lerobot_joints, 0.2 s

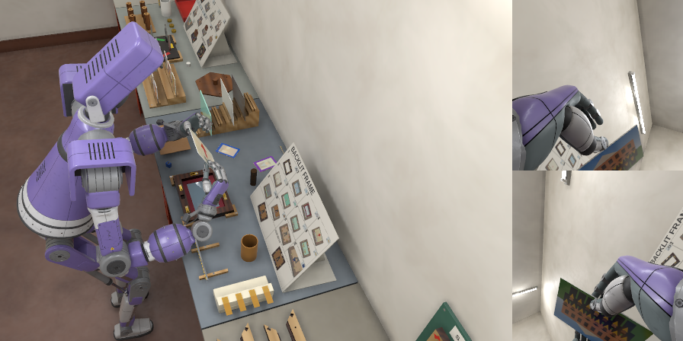R joints 14 13 -1 108 144 -54 -38, 392 -84 245, -4 94 35, 82 -17 55, 0, tips 15 42 124, 20 55 125, 4 52 125, -12 50 121. L joints 16 9 3 110 137 -57 -36, 397 80 259, -3 -96 29, -77 -16 -62, 22, tips 15 -28 125, 21 -65 125, 4 -65 125, -13 -66 122. Torso joints 443. Base. Camera 150 -1142 1388, 25 63 -73, 95 -32 4
{"right_j1.pos": 14.0, "right_j2.pos": 12.8, "right_j3.pos": -0.6, "right_j4.pos": 108.3, "right_j5.pos": 144.1, "right_j6.pos": -54.4, "right_j7.pos": -37.9, "right_grip.pos": 0, "right_thumb_x.pos": 15.0, "right_thumb_y.pos": 42.0, "right_thumb_z.pos": 123.9, "right_index_x.pos": 19.7, "right_index_y.pos": 54.6, "right_index_z.pos": 124.9, "right_middle_x.pos": 3.7, "right_middle_y.pos": 52.4, "right_middle_z.pos": 124.8, "right_ring_x.pos": -12.5, "right_ring_y.pos": 50.4, "right_ring_z.pos": 121.3, "left_j1.pos": 16.3, "left_j2.pos": 9.1, "left_j3.pos": 2.6, "left_j4.pos": 109.5, "left_j5.pos": 137.2, "left_j6.pos": -56.6, "left_j7.pos": -35.9, "left_grip.pos": 23, "left_thumb_x.pos": 14.7, "left_thumb_y.pos": -28.3, "left_thumb_z.pos": 124.6, "left_index_x.pos": 20.9, "left_index_y.pos": -65.4, "left_index_z.pos": 125.1, "left_middle_x.pos": 4.1, "left_middle_y.pos": -65.2, "left_middle_z.pos": 124.9, "left_ring_x.pos": -12.5, "left_ring_y.pos": -65.8, "left_ring_z.pos": 121.7, "t1.pos": 442.6, "forward.pos": 0.0, "left.pos": 0.0, "turn_left.pos": 0.0}

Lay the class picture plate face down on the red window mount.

{"right_j1.pos": 13.5, "right_j2.pos": 16.2, "right_j3.pos": -2.3, "right_j4.pos": 110.3, "right_j5.pos": 144.8, "right_j6.pos": -50.9, "right_j7.pos": -39.9, "right_grip.pos": 0, "right_thumb_x.pos": 15.5, "right_thumb_y.pos": 60.9, "right_thumb_z.pos": 116.0, "right_index_x.pos": 19.6, "right_index_y.pos": 42.6, "right_index_z.pos": 120.0, "right_middle_x.pos": 4.1, "right_middle_y.pos": 48.4, "right_middle_z.pos": 122.8, "right_ring_x.pos": -12.1, "right_ring_y.pos": 49.1, "right_ring_z.pos": 120.8, "left_j1.pos": 16.5, "left_j2.pos": 11.5, "left_j3.pos": 3.0, "left_j4.pos": 110.3, "left_j5.pos": 135.8, "left_j6.pos": -56.4, "left_j7.pos": -35.3, "left_grip.pos": 23, "left_thumb_x.pos": 14.7, "left_thumb_y.pos": -28.4, "left_thumb_z.pos": 124.6, "left_index_x.pos": 20.9, "left_index_y.pos": -66.2, "left_index_z.pos": 125.7, "left_middle_x.pos": 4.1, "left_middle_y.pos": -64.8, "left_middle_z.pos": 124.9, "left_ring_x.pos": -12.5, "left_ring_y.pos": -65.9, "left_ring_z.pos": 121.7, "t1.pos": 442.8, "forward.pos": -0.1, "left.pos": 0.2, "turn_left.pos": 0.0}
